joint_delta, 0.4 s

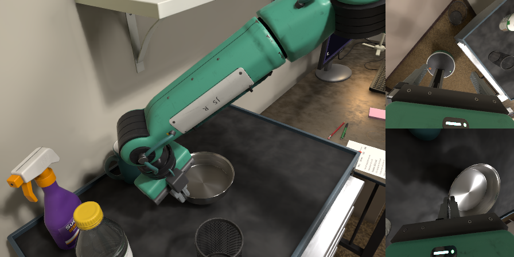R joints -57 134 22 82 -68 71 -124, 587 -541 50, -22 -24 -94, -60 -73 33, 4. L joints 111 6 -86 90 -69 96 -94, 492 -96 288, 0 0 -100, 0 -100 0, 110. Torso joints 764. Camera 496 -135 526, 11 -80 -59, -99 -9 -7

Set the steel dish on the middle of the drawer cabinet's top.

R485508502496500492506496 L500501500501500500500500
